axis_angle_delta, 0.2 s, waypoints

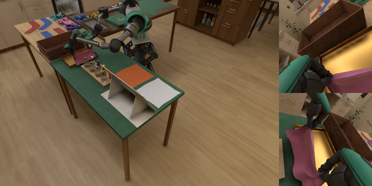R 482 196 927, -1 0 -100, 97 -23 -1, 0, tips 16 43 124, 26 50 126, 8 53 124, -10 43 56, -22 42 51. L 633 287 928, 0 1 -100, -67 74 1, 0, tips 20 -48 122, 26 -55 127, 6 -46 122, -10 -43 56, -22 -41 51. Base. Camera 295 1761 1792, -13 -71 -69, -99 17 2

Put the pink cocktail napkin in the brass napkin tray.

right position: 1.2 -1.8 -0.7; rotation: 0.00 0.02 -1.00 1.0; thumb: 0.4 3.2 -1.7; index: -0.8 -1.9 -0.9; middle: -0.3 -1.3 -0.7; ring: 0.0 0.0 0.0; little: 0.1 -0.1 0.0
left position: 1.3 -1.8 -0.7; rotation: 0.26 -0.96 -0.13 0.2; thumb: 0.1 -2.7 -1.5; index: -0.9 2.5 -1.1; middle: -0.1 0.7 -0.5; ring: 0.1 0.0 0.0; little: 0.1 0.0 0.1
base: 0.0 0.0 0.0
